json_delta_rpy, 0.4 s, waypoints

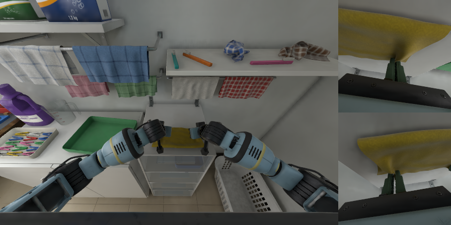R 537 -140 900, 64 13 -75, -21 98 0, 6. L 543 37 898, 63 -9 -77, 14 99 0, 2. Base. Head 0 43. Camera 151 0 1398, 73 0 -68, 0 -100 0

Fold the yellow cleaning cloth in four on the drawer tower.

{"right": {"position": {"x": 0.0, "y": -1.0, "z": -0.1}, "grip": 0.10}, "left": {"position": {"x": 0.0, "y": 0.9, "z": 0.1}, "rotation": {"roll": -0.1, "pitch": -0.7, "yaw": -0.1}, "grip": 0.16}, "base": {"forward": -0.6, "left": -0.1, "turn_left": 0.0}}
